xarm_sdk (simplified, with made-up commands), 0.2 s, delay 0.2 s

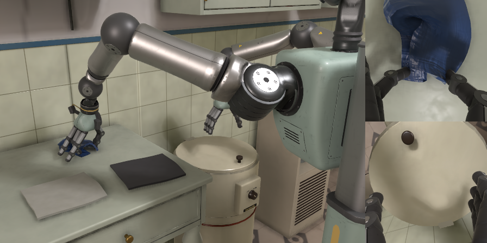R 623 20 850, 0 0 -100, 0 100 0, 126, tips 0 -75 145, 23 74 147, 0 74 147, -23 74 147. L 568 587 870, 19 11 -98, 49 -87 0, 47, tips 0 34 145, 23 -90 139, 0 -31 146, -23 -93 137. Camera -634 701 1393, 87 -34 -34, -37 -93 0
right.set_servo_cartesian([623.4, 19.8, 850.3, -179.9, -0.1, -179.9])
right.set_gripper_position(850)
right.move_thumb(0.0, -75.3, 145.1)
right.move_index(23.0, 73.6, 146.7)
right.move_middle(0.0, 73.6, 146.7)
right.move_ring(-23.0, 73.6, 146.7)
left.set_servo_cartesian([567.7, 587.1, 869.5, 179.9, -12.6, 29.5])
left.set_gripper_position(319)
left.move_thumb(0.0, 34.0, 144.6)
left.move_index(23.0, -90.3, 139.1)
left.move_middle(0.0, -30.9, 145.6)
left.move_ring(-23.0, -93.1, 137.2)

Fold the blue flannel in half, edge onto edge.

right.set_servo_cartesian([623.6, 20.1, 850.3, -179.8, -0.1, -179.9])
left.set_servo_cartesian([567.0, 587.4, 866.9, 180.1, -12.4, 29.5])
left.set_gripper_position(598)
left.move_thumb(0.0, 61.6, 148.6)
left.move_index(23.0, -99.8, 131.7)
left.move_middle(0.0, -58.9, 149.8)
left.move_ring(-23.0, -96.1, 134.2)
